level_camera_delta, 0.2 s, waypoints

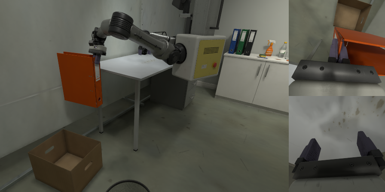R 14 279 1638, 0 100 0, 81 0 58, 94. L -294 250 1066, -12 94 -33, -94 0 34, 2. Camera 1120, 2 40 91, 100 -5 0

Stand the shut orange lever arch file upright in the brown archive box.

R499500500500500500500 L476541476499501502498
